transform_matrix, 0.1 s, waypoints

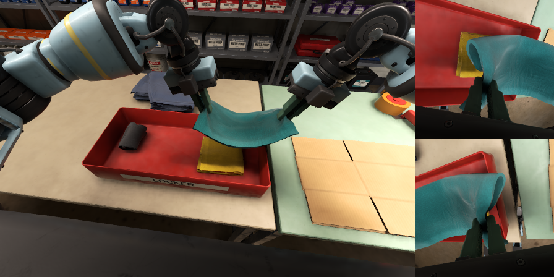R 505 -153 1037, 2 32 -95, -5 -95 -32, 10. L 509 55 1038, -1 -32 -95, -4 -95 32, 10. Base. Head 7 52. Camera 177 9 1330, 62 7 -78, 12 -99 0
right matrix: 0.999 -0.049 0.017 0.505 -0.052 -0.946 0.319 -0.153 0.000 -0.320 -0.947 1.037; gripper: 0.010
left matrix: 0.999 -0.038 -0.010 0.509 -0.039 -0.947 -0.318 0.055 0.003 0.318 -0.948 1.038; gripper: 0.010
base: 0.000 0.000 0.000
head: 0.120 0.902

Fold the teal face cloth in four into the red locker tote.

right matrix: 0.998 -0.057 0.018 0.505 -0.060 -0.947 0.316 -0.151 -0.001 -0.317 -0.949 1.037; gripper: 0.007
left matrix: 0.999 -0.044 -0.011 0.509 -0.045 -0.949 -0.313 0.057 0.003 0.313 -0.950 1.038; gripper: 0.006
head: 0.116 0.898
